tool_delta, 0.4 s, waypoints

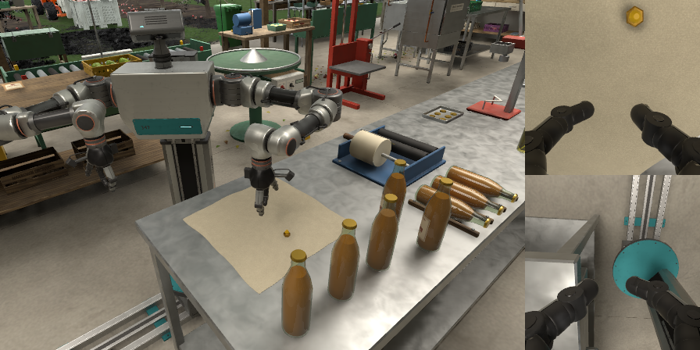R -522 611 974, 0 100 0, -72 0 69, 24, tips 0 -22 145, 23 103 129, 0 19 146, -23 103 129. L -13 649 893, 1 100 0, -23 0 -97, 32, tips 0 25 145, 23 -99 133, 0 -24 146, -23 -99 132. Base. Camera 742, -1 51 86, 100 2 0

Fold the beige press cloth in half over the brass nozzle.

R530533535500500500501t500501500i500500500m500501500r500500500 L341460500500500551501t500500500i500496496m500500500r500496496 B500500500
